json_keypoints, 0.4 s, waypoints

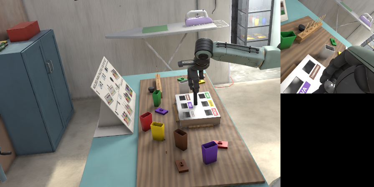R 573 -274 149, 0 0 -100, -17 -99 0, 18, tips 14 38 148, 31 73 150, 8 77 150, -14 52 68. Base. Camera 986 843 724, -12 -89 -44, -97 19 -12
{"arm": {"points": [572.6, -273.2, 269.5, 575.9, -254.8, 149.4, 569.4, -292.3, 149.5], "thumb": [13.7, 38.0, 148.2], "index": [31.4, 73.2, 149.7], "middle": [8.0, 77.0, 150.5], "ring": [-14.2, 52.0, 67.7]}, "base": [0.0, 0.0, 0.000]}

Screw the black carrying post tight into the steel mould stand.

{"arm": {"points": [570.8, -273.1, 283.5, 574.3, -252.9, 163.5, 567.1, -293.4, 163.5], "thumb": [10.2, 36.0, 147.9], "index": [30.6, 75.3, 149.3], "middle": [7.0, 78.6, 149.9], "ring": [-14.3, 52.1, 67.7]}, "base": [-0.2, 0.0, 0.000]}
